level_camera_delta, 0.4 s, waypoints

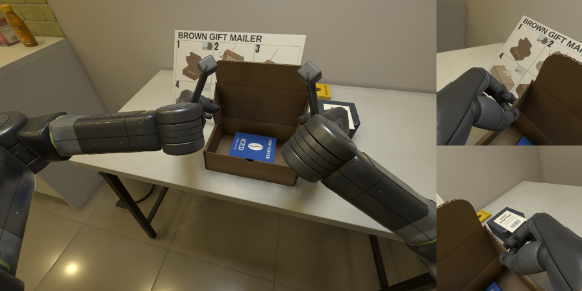R 191 306 375, -16 59 79, 97 -3 22, 1, tips 16 39 124, 21 56 127, 4 52 126, -13 50 121, -28 48 109. L -28 304 437, 55 59 59, 71 4 -71, 1, tips 17 -37 124, 22 -56 127, 4 -51 124, -13 -46 121, -28 -49 109. Base. Head 16 36. Camera 477, -3 71 70, 100 5 0

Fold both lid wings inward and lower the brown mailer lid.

R493554471506498498499t499511497i499487496m500497499r500499500l500500500 L491555472505502498499t498490497i499513495m500500500r500500500l500500500 B500500500 E500501
